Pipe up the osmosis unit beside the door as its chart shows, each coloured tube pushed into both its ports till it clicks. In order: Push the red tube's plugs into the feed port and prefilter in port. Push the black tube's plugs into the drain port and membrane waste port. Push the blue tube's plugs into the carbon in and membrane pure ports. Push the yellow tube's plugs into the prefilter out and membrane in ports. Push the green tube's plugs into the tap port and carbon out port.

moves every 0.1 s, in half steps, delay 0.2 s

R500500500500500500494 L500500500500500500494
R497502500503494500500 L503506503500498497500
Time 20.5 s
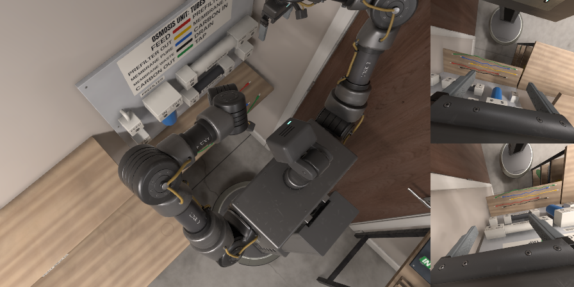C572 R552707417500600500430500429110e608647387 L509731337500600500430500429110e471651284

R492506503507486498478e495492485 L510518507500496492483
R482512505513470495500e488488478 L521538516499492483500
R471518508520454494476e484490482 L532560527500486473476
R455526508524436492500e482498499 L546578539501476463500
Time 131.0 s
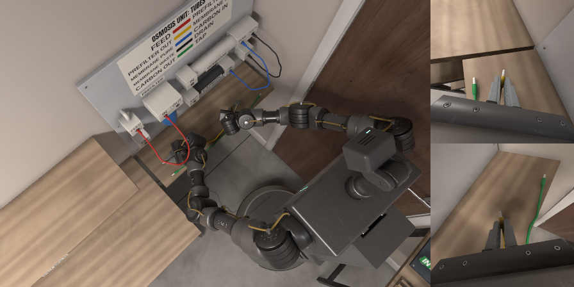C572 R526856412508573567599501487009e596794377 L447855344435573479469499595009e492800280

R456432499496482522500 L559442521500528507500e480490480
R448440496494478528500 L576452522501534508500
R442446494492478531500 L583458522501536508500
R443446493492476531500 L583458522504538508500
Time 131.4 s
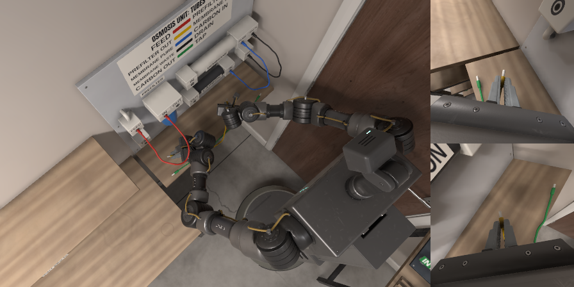C572 R518840412493575566599513497009e599793382 L457842347429570492487498599009e488798275

R447442491493476530500 L580456523502536507500
R454434488493474530500e523508510 L573448522505534504500
R461428486493474530500 L568440523504532501500
R472422481496474529500 L557432520504530498500
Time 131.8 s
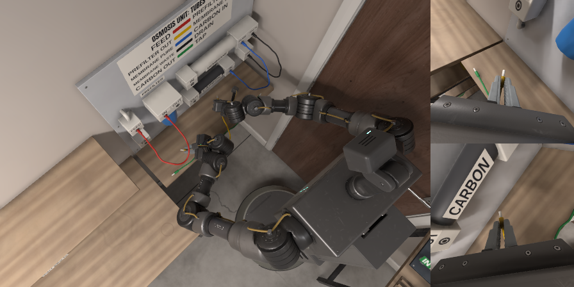C572 R507829411467574558594533512009e601792386 L473833352426566512513496599009e484796273

R477416478496474529500 L550426520502530497500
R481414476496472529500 L539420521502528494500
R480416473494472528500 L528418523502528494500
R480418473492474527500 L512414527503528492500
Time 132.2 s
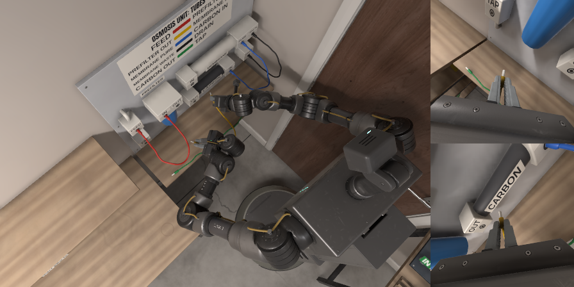C572 R501813407443567547582552526009e606795387 L485819356432567529533493594009e484796273

R480420470491476526500 L497410530505530494500
R481422468489476524500 L482406531505530494500e538522523
R482426467488476523500 L471406533504530495500
R480430470489476522500 L465408534504530495500
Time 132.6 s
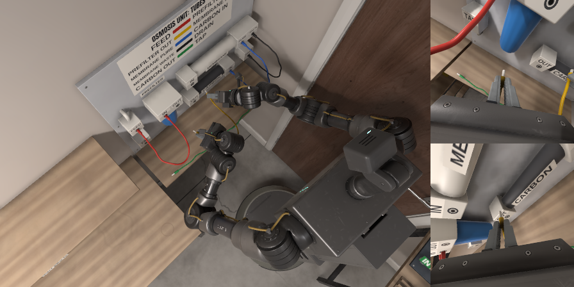C572 R498796401424557532565567536009e607798383 L486801361443570543551489585009e490801275

R479438474488478519500 L467416535504526495500
R478448486489482514500 L467432535501522496500
R478460496492488511500 L468450533500516497500
R478476506495492506500 L471470528501510498500
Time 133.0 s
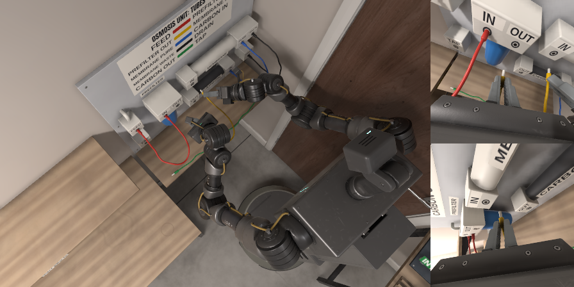C572 R494783395413547515548578540009e601797379 L480783368456571555566484573009e501804286

R480488510498496503500 L478484523
R484496511 L485492516
R491498508 L493498510
R496498505 L496500505
